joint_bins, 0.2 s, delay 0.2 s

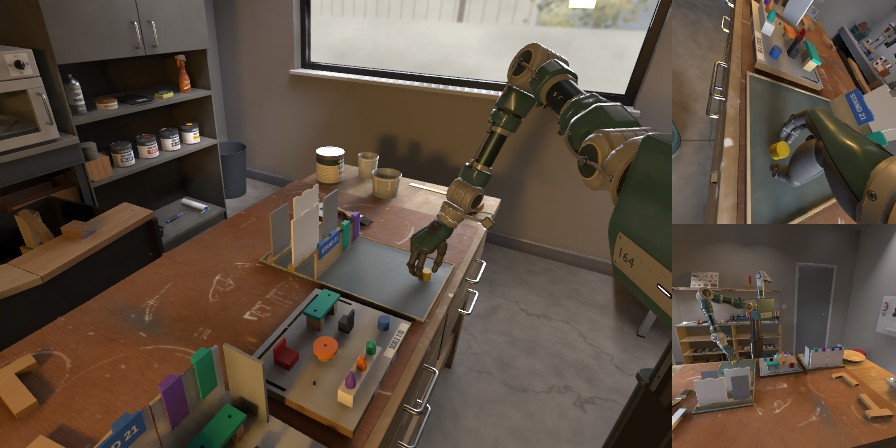R joints -4 108 -63 114 61 16 11, 275 -415 34, 0 -1 -100, 87 48 0, 38, tips 15 20 124, 24 73 125, 6 73 125, -10 40 66, -21 39 60. Torso joints 799. Base. Camera 536 458 656, -2 -87 -49, -100 0 2

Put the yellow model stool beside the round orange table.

128 128 128 128 128 128 128 76 129 128 128 128 131 128 128 131 128 128 128 128 128 128 127 128 128 128 128
